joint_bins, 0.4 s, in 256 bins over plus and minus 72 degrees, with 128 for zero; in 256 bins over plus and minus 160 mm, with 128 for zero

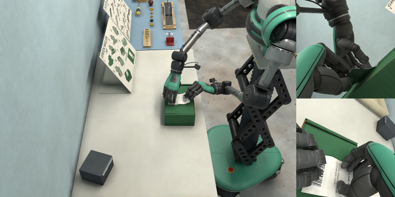R joints 48 11 -73 70 59 -45 -20, 456 111 897, 4 0 -100, 33 94 2, 26, tips 14 28 123, 21 69 125, 4 70 125, -12 71 121, -27 73 109. L joints 22 25 -91 84 108 100 -74, 388 107 909, 81 38 -44, -48 3 -87, 0, tips 15 -39 125, 21 -50 126, 4 -51 125, -12 -46 120, -27 -48 109. Torso joints 423. Base. Camera 543 1354 2085, 3 -72 -69, -100 -1 -4

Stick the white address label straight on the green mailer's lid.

128 128 128 128 128 128 128 74 128 128 128 128 128 128 128 128 128 128 128 128 128 128 128 128 130 129 135 131 126 122 4 127 135 129 128 121 130 128 125 129 128 125 129 128 125 128 128 128 128 128
